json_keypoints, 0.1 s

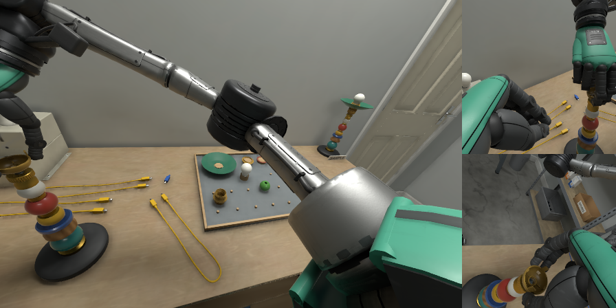R 526 45 273, 0 0 -100, -45 89 0, 35, tips 15 21 124, 24 71 126, 6 72 125, -10 41 66, -22 39 59. L 565 209 317, -23 -57 -79, -73 63 -25, 0, tips 14 -43 124, 22 -52 126, 4 -52 125, -12 -51 122, -28 -53 109. Base. Head -41 24. Camera 174 -60 471, 58 -60 -55, -64 -76 15
{"right": {"points": [526.0, 45.3, 393.5, 538.1, 20.2, 273.6, 513.3, 69.2, 273.4], "thumb": [15.2, 21.5, 124.3], "index": [23.9, 70.7, 125.6], "middle": [6.2, 72.0, 124.9], "ring": [-9.9, 40.7, 65.9], "little": [-21.6, 39.4, 59.3]}, "left": {"points": [592.7, 278.3, 411.4, 557.8, 215.7, 314.6, 572.4, 203.0, 319.5], "thumb": [14.1, -42.6, 124.3], "index": [21.5, -51.8, 126.1], "middle": [3.7, -51.8, 125.0], "ring": [-12.4, -51.0, 121.8], "little": [-28.0, -53.1, 109.4]}, "base": [0.0, 0.0, 0.000], "head": [-0.714, 0.418]}

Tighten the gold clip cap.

{"right": {"points": [525.3, 45.2, 393.0, 529.2, 19.0, 273.3, 521.9, 68.9, 272.7], "thumb": [15.1, 24.0, 124.3], "index": [23.9, 68.7, 125.6], "middle": [6.2, 71.0, 124.9], "ring": [-9.9, 40.7, 66.1], "little": [-20.9, 39.4, 58.6]}, "left": {"points": [592.4, 277.6, 411.7, 557.5, 215.1, 314.9, 572.1, 202.4, 319.8], "thumb": [15.1, -46.4, 123.3], "index": [20.9, -48.2, 124.7], "middle": [3.7, -51.9, 124.8], "ring": [-12.4, -51.9, 121.8], "little": [-27.9, -53.1, 109.4]}}
